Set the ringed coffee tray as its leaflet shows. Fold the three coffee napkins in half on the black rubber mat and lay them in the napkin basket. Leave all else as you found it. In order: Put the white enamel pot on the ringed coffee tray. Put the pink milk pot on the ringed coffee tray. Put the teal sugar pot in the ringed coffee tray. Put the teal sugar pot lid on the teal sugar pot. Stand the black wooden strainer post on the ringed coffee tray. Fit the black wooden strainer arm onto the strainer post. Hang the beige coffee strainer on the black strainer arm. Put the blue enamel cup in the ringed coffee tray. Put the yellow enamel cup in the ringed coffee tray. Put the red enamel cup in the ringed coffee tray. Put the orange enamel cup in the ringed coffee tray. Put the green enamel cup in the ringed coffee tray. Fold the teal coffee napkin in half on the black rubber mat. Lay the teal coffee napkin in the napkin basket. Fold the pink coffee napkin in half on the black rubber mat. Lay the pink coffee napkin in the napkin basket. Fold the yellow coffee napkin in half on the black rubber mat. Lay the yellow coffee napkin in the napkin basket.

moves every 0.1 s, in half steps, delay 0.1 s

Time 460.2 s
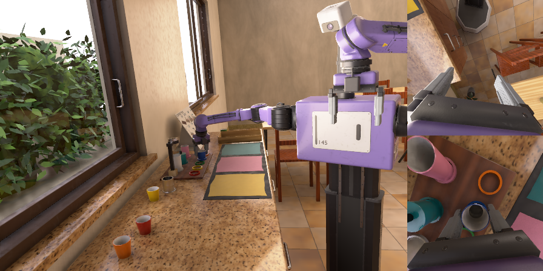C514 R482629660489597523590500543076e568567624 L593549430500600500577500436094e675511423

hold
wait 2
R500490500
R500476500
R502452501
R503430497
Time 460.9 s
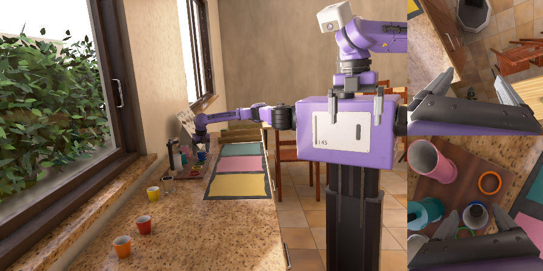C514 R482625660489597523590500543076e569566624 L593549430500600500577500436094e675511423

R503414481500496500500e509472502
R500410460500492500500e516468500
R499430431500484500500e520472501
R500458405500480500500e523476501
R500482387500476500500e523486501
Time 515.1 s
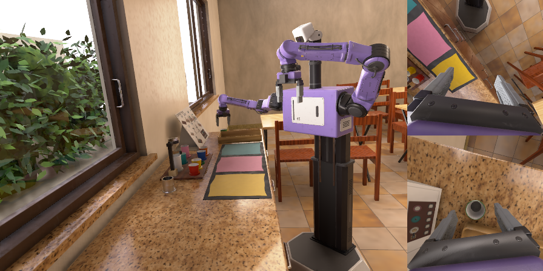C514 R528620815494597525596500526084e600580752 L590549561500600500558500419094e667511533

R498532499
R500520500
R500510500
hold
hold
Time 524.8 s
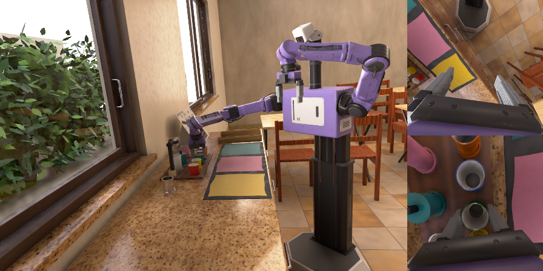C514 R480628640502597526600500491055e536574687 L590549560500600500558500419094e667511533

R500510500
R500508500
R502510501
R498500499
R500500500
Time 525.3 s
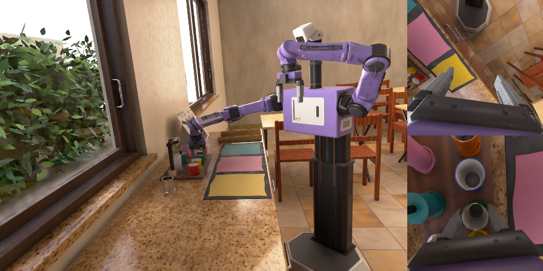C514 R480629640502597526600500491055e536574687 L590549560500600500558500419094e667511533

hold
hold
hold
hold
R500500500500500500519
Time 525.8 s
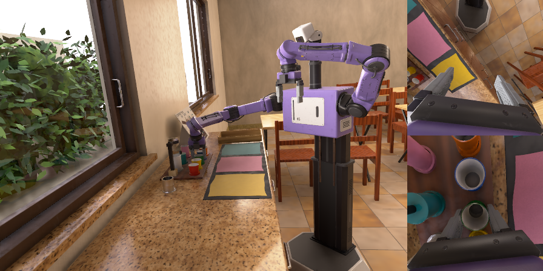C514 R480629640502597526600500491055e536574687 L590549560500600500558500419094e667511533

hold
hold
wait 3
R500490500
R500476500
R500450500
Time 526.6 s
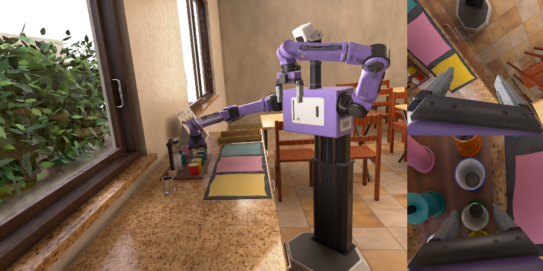C514 R480628640502597526600500491074e536573687 L590549560500600500558500419094e667511533

R504428498500498500500
R513416485496488499500
R524420468493478496500e499474502
R536442455490468497500
R541466446490464497500
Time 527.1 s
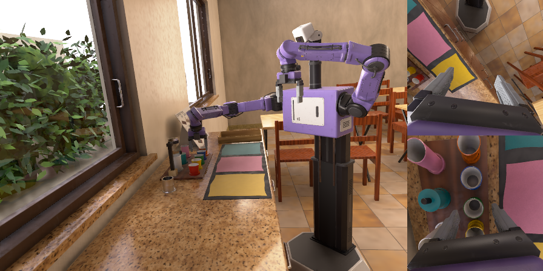C514 R482612636501597523600499500074e535567688 L590549560500600500558500419094e667511533

R544482443488462495500
R544488443488462495500
R545490444487460494500e501514496
R547490442485460495496
R547490442485460495500
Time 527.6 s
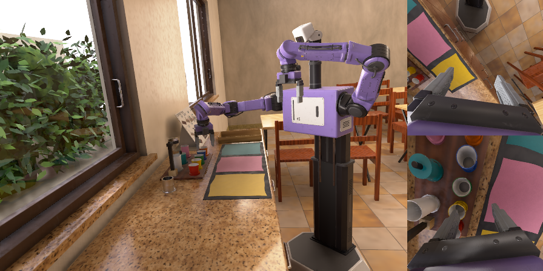C514 R492608623498599513595497530074e535568687 L590549560500600500558500419094e667511533

R544490443487462497496
R543490447488464495500
R539490452488468495496e500514482
R532492459490472497500e500512484
R526494467493478496496e502512489
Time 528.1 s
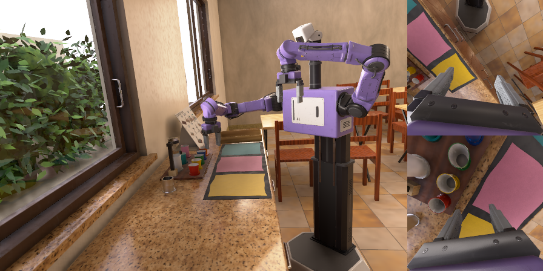C514 R502605611499600503583499556062e535571684 L590549560500600500558500419094e667511533

R519496477496484499500
R512498486497490500496
R506498492
R503500497498498499496
hold
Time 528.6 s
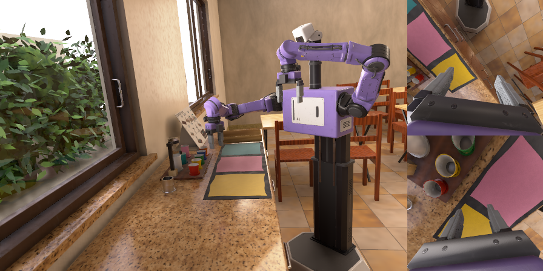C514 R505605607499600500577500564050e535571683 L590549560500600500558500419094e667511533

R500500500500500500496
hold
R500498500500500500496
hold
R500500500500500500496 B500500497
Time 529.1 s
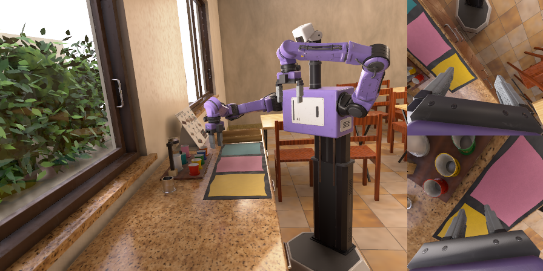C514 R505605607500600500576500564042e535571683 L590549560500600500558500419094e667511533

B500500490
R500500500500500500496 B500500480
R499500504 B500500470
B500500460
L497500503 B500500451
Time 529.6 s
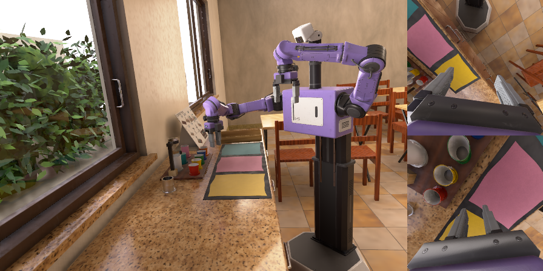C514 R503605617500600500581500559034e539571693 L584549565500600500553500415094e658511533

R500500503 B500500444
B500500437
R500500503500502500500 L500500503 B500500431
B500500427
B500500423
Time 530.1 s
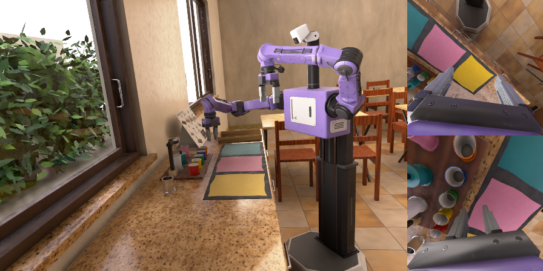C514 R502605654500600500592500538034e555571720 L568549584500600500532500405094e631511536

B500500420
B500500419
B500500420
B500500421
B500500424
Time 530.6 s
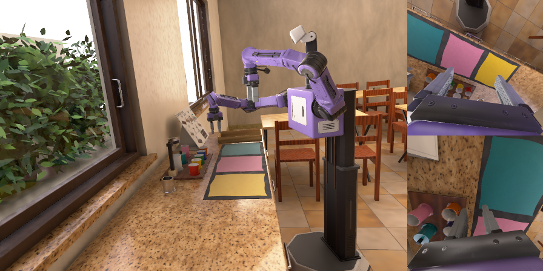C514 R513605700500600500600500509034e583571747 L555549614500600500502500400094e601511549

B500500428
B500500433
B500500439
B500500446
B500500454
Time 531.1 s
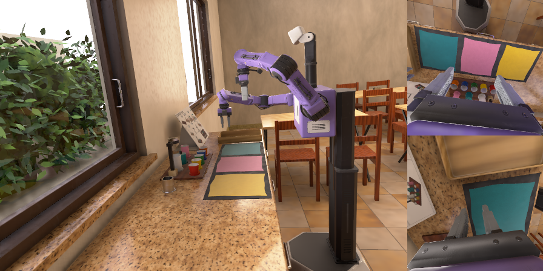C514 R532605735500600500599500484034e611571762 L552549641500600500477500403094e580511565

R500498497 L500498497 B500500463
B500500473
R498500496 B500500483
R497500495500498500500 L500500494
hold
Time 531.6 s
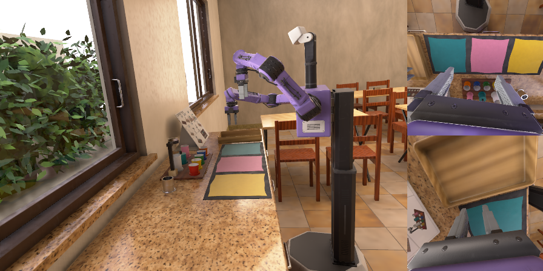C514 R543605748500600500596500473034e622571766 L552549652500600500466500406094e574511573

hold
hold
hold
hold
hold
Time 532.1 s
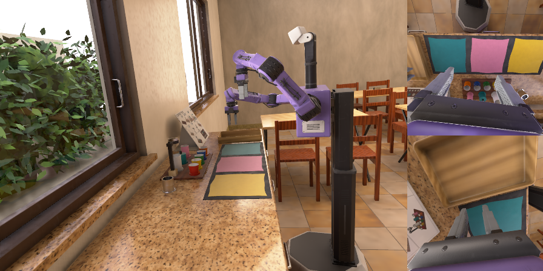C514 R542605747500600500597500474034e622571766 L552549651500600500466500406094e574511572

L494500500500498503500
L485502503503496508500
L472504505507494514500
L461506509510492519500
L448506511512490526500
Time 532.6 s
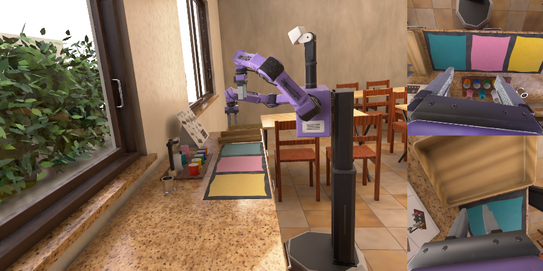C514 R542605747500600500597500474034e622571766 L549549652494600502469500405094e573511571

L436502516515488531500
L425498520521486537500
L417490526527486542500
L413482531535486546500
L410470534541486548500
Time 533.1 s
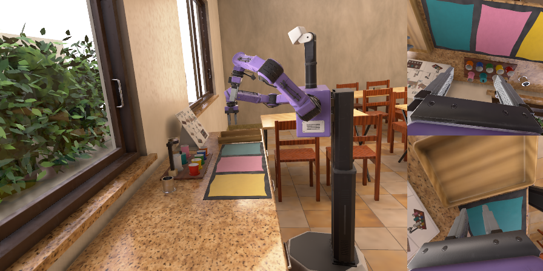C514 R542605747500600500597500474034e622571766 L533549657467593515477508403094e572514568

L411458540546488550500
L417444545554492551500
L430430551559498551500
L446416554563506549500
L466404555568514547500
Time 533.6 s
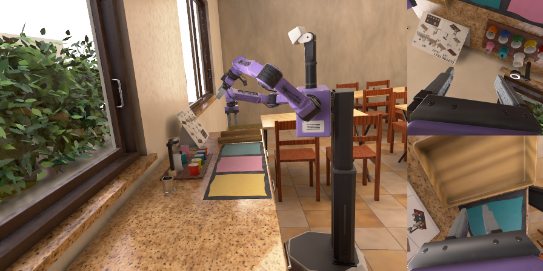C514 R542605747500600500597500474034e622571766 L514538667435562543476537410094e569521562

L487398558569524546500e490534468
L513398559566534543500e492532472
L539402559560544541500e493528478
L563412559551554539500e490530484
L583430560540562537500e488526492
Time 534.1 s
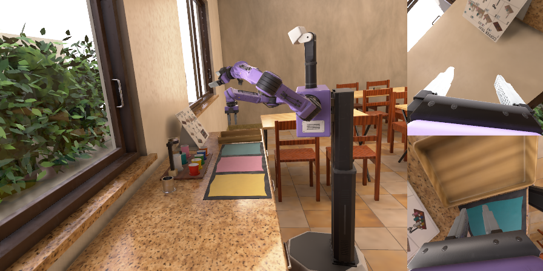C514 R542605747500600500597500474034e622571766 L515515680437509577442561446094e567527557

L597454559525568535500e486524501
L607484557513572534500e484518510
L610514552497572534500e480518517
L610550547483572533500e478516523
L602582535470570532500e477516527
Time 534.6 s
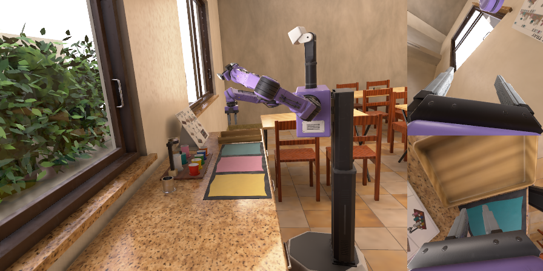C514 R542605747500600500597500474034e622571766 L535508692481486597413548490094e564530558

L590606521461566530500e478514529
L574630506451560529500e480512530
L554646489443552527500e481512528
L536658473436546529500e482512530
L515660458431536528500e484512528
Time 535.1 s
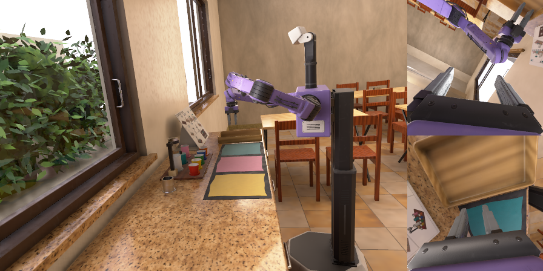C514 R542605747500600500597500474034e622571766 L555536695532524592408529525094e559534565

L494658445427528530500e484512528
L474650435427522530500e485512527
L457638427429516531500e487512528
L447622423433510532500e489512522
L439604421436504532500e489512522
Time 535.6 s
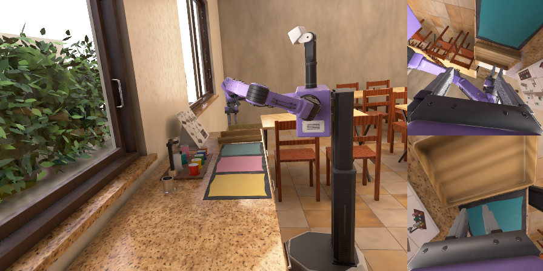C514 R542605747500600500597500474034e622571766 L551570682536573558407523529094e555538570

L433586424440500533500e490508523
L433572427444498531500e492508522
L434556433451498529500e492508522
L439542440458496527500e493508518
L445532448465496525500e494506513
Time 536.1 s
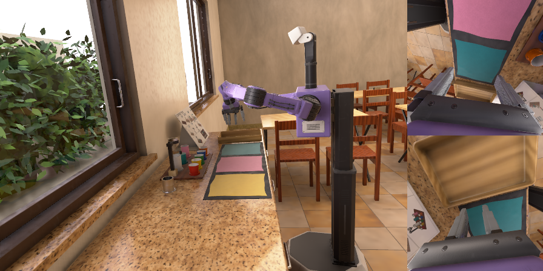C514 R542605747500600500597500474034e622571766 L536588665516597521403511522094e553540574

L454522455471496522500e495504512
L463514466476496519500e497504510
L474510475483498514500e498502509
L483506486489498509500e499502504
L491502492
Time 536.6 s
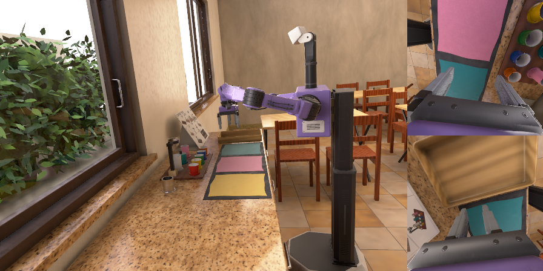C514 R542605747500600500597500474034e622571766 L527592657501600502402501518094e553541576

L497500497497500500500
hold
hold
hold
R498502496 L499504504500500500460
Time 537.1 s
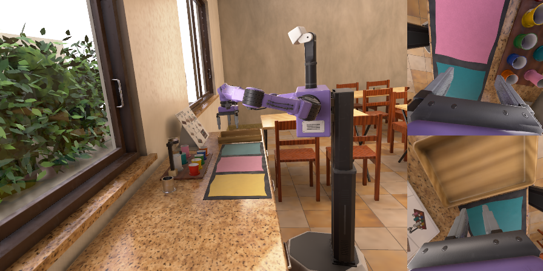C514 R542605747500600500597500474034e622571766 L527592656500600500402500517094e552541577

R495506493 L497510510500500500460
R489512485500498500500 L495524522500500500460
R483518480500496500500 L491534532500500500476
R478524473500494500500 L486546544
R475528468500494500500 L484554552
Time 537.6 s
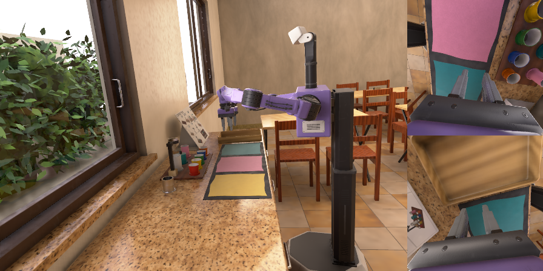C514 R540608744500600500597500476034e619572764 L525598662501600500402501517034e551544582

R473530467500494500500 L482560555502500501500e487536555
R473532464500494500500 L483562557e489542556
R472534465500494500500 L483564554
R473540467500494500500e477526472 L484568552
R478546471e482530474 L485572545
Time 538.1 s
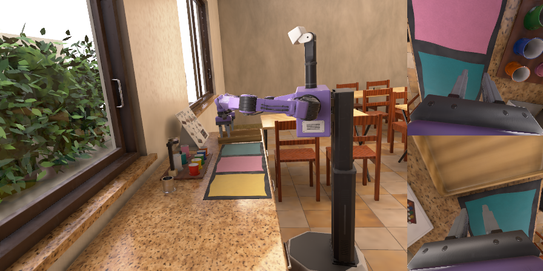C514 R533615736501600500598499481034e613576758 L521612674501600500402501517034e549552595

R481552473500496503500e485532477 L489574538
R484558481e492532482 L494572526
R489560488e495532485 L497568516
R494556492500498500500 L498560506
R497550495 L497552503
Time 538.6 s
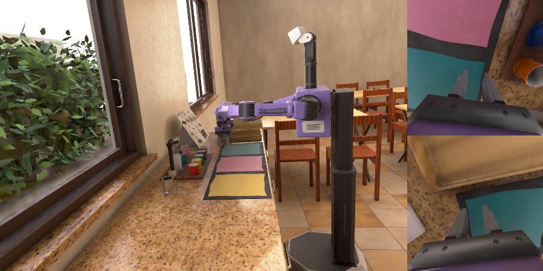C514 R530628732500600500598500483034e610583753 L519628680500600500402500517034e549561603

R498542496 L500542500
R498534499 L500534500
R498522499 L500524500
R500514497 L500514500
L500506500
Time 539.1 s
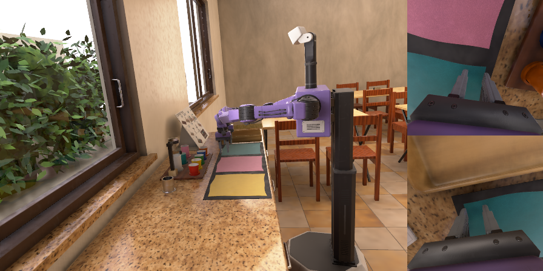C514 R529636731500600500599500483034e611586752 L519636680500600500402500517034e549564603

R500502500
hold
hold
R500506500 L503504500
R500516500 L504514498
R500520500 L504520498
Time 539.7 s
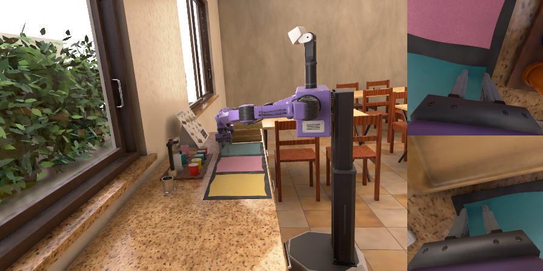C514 R529637731500600500599500483034e611586752 L520637680500600500402500517034e549564603

R500516500 L503518500
R500510500 L502512501
R500510500 L500508500
L500510500
R500508500
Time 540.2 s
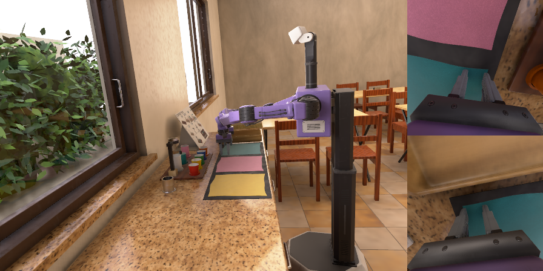C514 R529638731500600500599500483034e611587752 L520639680500600500402500517034e549565604

hold
L500508500
R500506500
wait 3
R500506500500500500494 L500506500500500500494
R500508500
L500508500
